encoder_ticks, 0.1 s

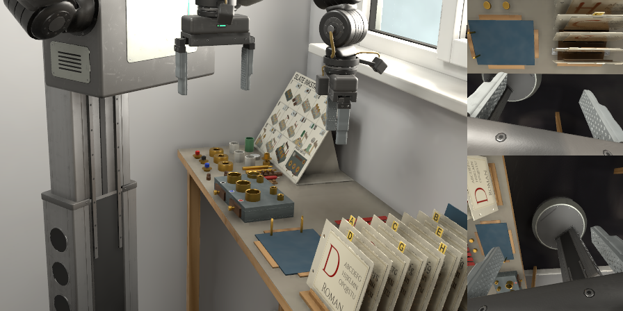R joints 143 15 -125 132 -43 28 -132, 382 -136 456, 0 0 -100, -45 -89 0, 110. L joints 114 16 -118 111 -63 14 43, 485 130 337, 0 0 -100, 66 -75 0, 92. Torso joints 895. Base. Camera 1120 -1055 701, -57 76 -30, 79 61 3
3679,2222,621,3544,1554,2361,551,110,3340,2234,707,3307,1332,2207,2538,92,895,0,0,2048

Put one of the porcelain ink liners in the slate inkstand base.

3680,2222,621,3543,1553,2362,551,110,3340,2233,707,3306,1332,2208,2538,92,895,0,0,2125
